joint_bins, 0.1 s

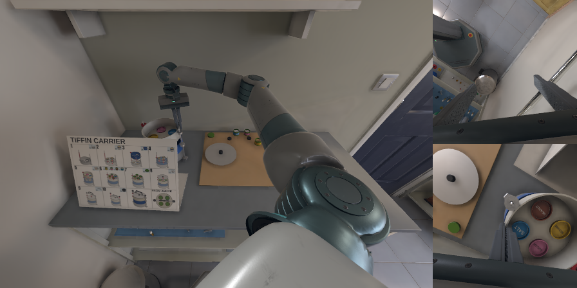R joints 91 46 -84 81 -90 97 -118, 688 -356 1036, 0 0 -100, 46 89 0, 2. L joints 62 128 -40 129 120 -99 11, 198 554 1193, 0 0 -100, 0 100 0, 128. Torso joints 730. Base. Head -45 41. Camera 113 -58 1463, 53 -53 -66, -70 -71 0

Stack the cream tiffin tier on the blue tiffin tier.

126 128 128 128 127 126 128 0 128 128 128 128 128 128 128 255 128 128 128 128 128 128
